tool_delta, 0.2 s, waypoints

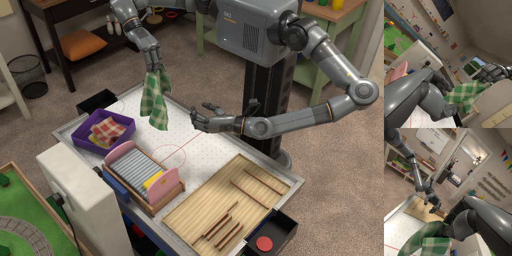R -152 676 1021, 13 98 -16, 57 -21 -79, 0, tips 15 37 124, 24 51 125, 6 50 126, -13 47 121. L -5 797 932, -60 0 80, 80 0 60, 30, tips 17 -24 123, 26 -70 124, 6 -70 124, -15 -70 121. Base. Camera 1070, -3 69 72, 100 4 0

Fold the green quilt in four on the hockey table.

R502502500500503488500t505527489i499483492m500490495r500501500 L501498506498500500501t500501500i500500500m500500500r500500500 B500500500
